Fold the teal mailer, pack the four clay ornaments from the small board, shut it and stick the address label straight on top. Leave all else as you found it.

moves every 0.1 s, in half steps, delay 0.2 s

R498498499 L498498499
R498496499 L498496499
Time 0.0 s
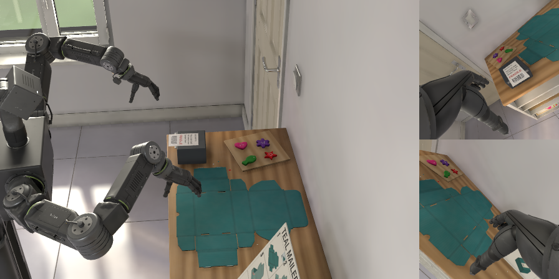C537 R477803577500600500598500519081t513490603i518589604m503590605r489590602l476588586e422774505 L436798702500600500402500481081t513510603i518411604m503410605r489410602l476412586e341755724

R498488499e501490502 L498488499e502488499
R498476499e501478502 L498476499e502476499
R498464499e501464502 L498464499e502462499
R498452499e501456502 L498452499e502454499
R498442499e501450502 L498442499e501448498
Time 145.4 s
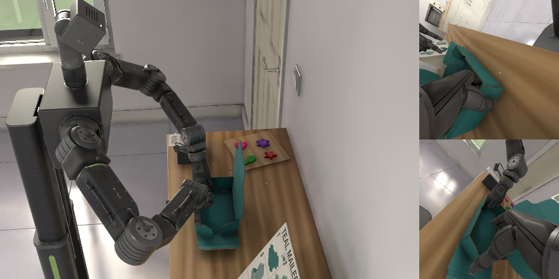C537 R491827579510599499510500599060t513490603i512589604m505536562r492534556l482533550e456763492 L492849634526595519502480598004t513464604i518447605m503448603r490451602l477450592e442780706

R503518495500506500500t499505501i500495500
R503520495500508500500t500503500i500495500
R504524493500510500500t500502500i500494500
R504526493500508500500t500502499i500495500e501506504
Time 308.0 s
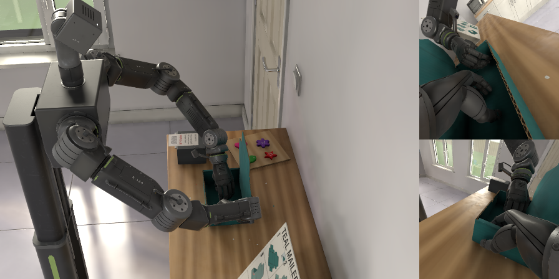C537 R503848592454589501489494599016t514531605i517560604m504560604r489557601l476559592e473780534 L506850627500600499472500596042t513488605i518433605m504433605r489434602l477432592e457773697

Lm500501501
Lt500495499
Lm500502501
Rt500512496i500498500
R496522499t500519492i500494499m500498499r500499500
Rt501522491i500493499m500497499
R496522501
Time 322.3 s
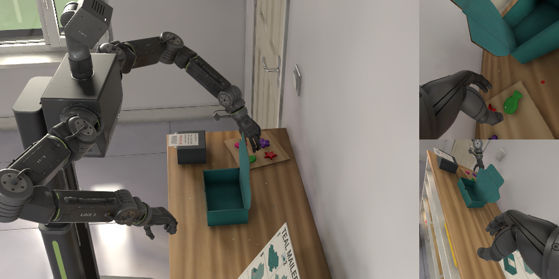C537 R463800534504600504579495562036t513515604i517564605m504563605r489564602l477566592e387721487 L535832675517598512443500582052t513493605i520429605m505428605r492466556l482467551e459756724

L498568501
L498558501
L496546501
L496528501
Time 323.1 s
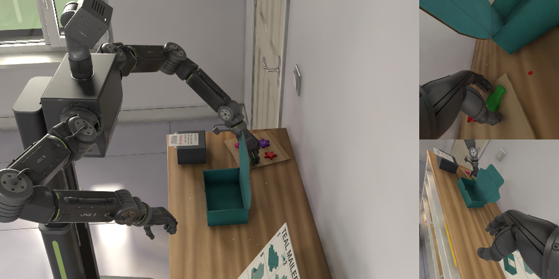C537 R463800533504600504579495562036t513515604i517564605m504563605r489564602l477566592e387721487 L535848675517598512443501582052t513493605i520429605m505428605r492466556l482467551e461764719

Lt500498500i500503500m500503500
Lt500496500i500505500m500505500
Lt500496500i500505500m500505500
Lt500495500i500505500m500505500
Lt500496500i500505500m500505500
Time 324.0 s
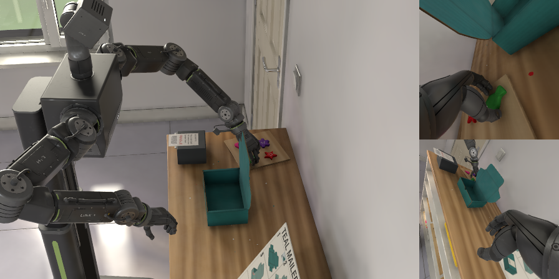C537 R463800533504600504579495562036t513515604i517564605m504563605r489564602l477566592e387721487 L535848674518598511443501582039t513486605i520431605m505438605r492466556l482467551e461764719

Lt500496500i501500500m500505500
Lt500498499i500502500m500502499
Lt500493499i500504500m500503499r500500498l501500498
Lt501489498i500507500m500505498
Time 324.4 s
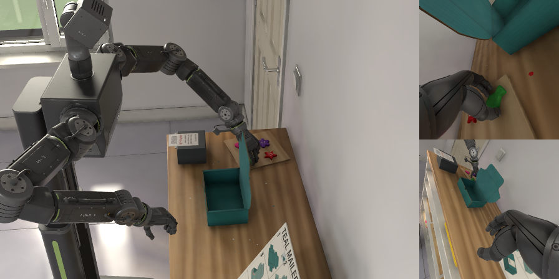C537 R463800533504600504579495562036t513515604i517564605m504563605r489564602l477566592e387721487 L535848674518598511443501582035t513484605i520432605m505441606r492466556l482467551e461764719

Lr500500497
Lt500489498i500508499m500508497l501500498
Lm499509497r500500498
Lt499490498m499510497r500500498l500500498
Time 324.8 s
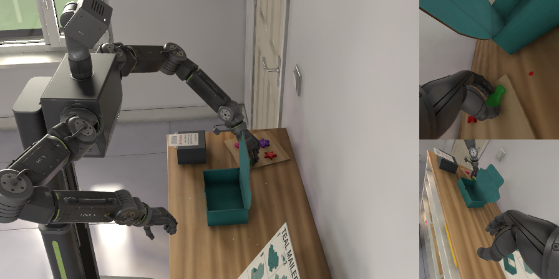C537 R463800533504600504579495562036t513515604i517564605m504563605r489564602l477566592e387721487 L535848674518598511443501582032t514481604i520434605m506440606r492466553l483467549e461764719

Lt499489498i500502500r500500498l500500498
Lm500510497r500500498l500500498
hold
L497498503r500500498l500500498
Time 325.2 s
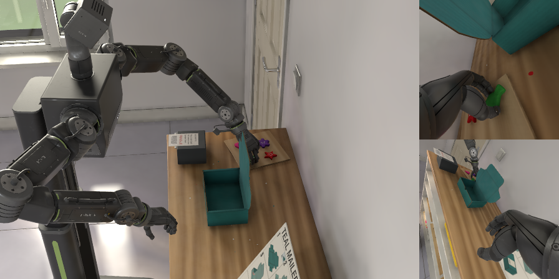C537 R463800533504600504579495562036t513515604i517564605m504563605r489564602l477566592e387721487 L535848674518598511443501582030t513481604i520437605m505440606r492466550l482467546e461764719

L490476501e501480510
L478450496
L443446481t499490498i500502500r499499499l500499499
L406460469t499490498i500503500m500511497
L380476458
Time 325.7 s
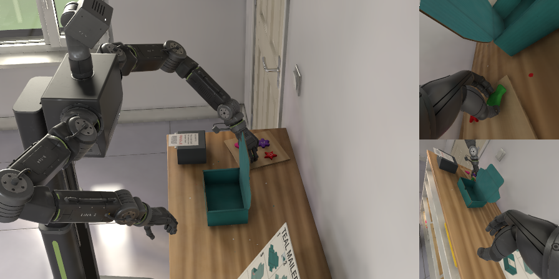C537 R463800534504600504579495562036t513515604i517564605m504563605r489564602l477566592e387721487 L533844674517598512443500582027t513479604i520439605m505441606r492467549l482467544e459760723

L373482455
L372486454i500502500m500512496r500499499l500499499
L372486454
L372488454
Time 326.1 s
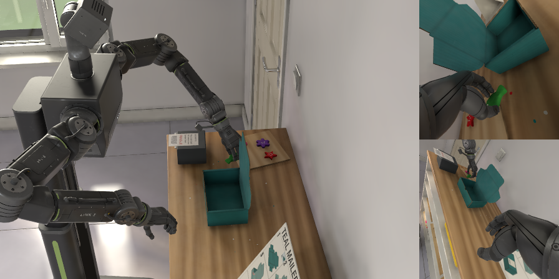C537 R463800534504600504579495562036t513515604i517564605m504563605r489564602l477566592e387721487 L513839667518598512443500582026t512479604i520441605m505441607r491466548l482466544e448760730

L374486453
L380482445
L397474432
L442464413
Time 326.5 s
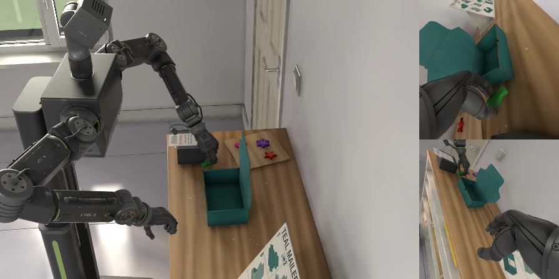C537 R463800533504600504579495562036t513515604i517564605m504563605r489564602l477566592e387721487 L491837659518598512443500582025t512479604i520442605m506441607r491465547l482465543e440761733

L487456396e555552453
L526454386t501490497r500499500
L546460385
L562474389
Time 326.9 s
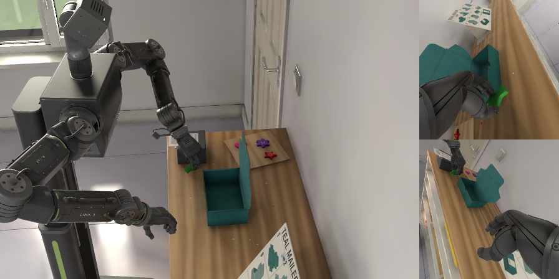C537 R463800534504600503579495562036t513515604i517564605m504563605r489564602l477566592e387721487 L482831643517598512443500582025t512479604i520443605m506442607r491465547l482465543e447770726

L571490392
L578504396
L580516402
L570542419e547526410
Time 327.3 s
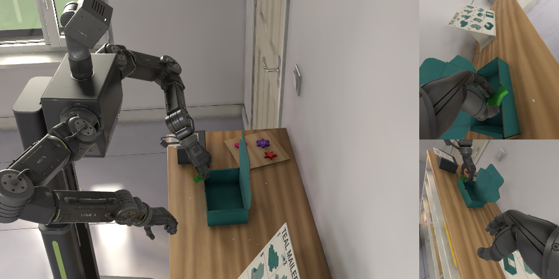C537 R463800533504600503579495562036t513515604i517564605m504563605r489564602l477566592e387721487 L494827623517598512443499582025t512479604i520443605m506441607r492464547l482465543e461778709

L553570439e525528426
L530590466t501491499m499512495
L511596488
L501582502
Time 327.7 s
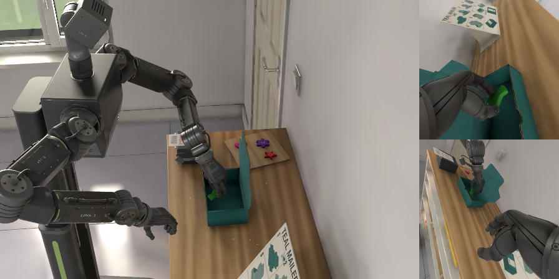C537 R463800533504600504579495562036t513515604i517564605m504563605r489564602l477566592e387721487 L505833610516598512443499582025t512479604i520443605m506441607r492464547l482465543e467782697

L497562505
L497538505
hold
Lm500509497
